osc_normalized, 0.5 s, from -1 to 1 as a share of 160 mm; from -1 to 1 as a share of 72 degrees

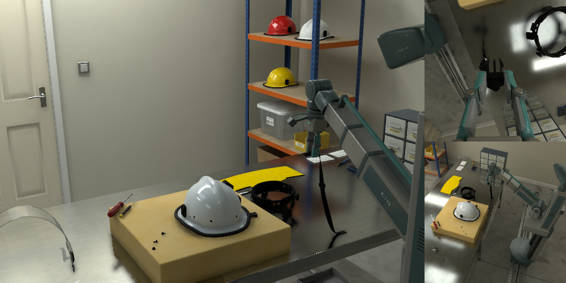R 666 -86 340, 11 -2 -99, 98 -17 11, 26. Camera -733 1083 937, 84 -46 -30, -48 -87 -2

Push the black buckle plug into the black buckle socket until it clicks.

[0.120, 0.239, -0.601, 0.014, 0.065, -0.067, 1.00]
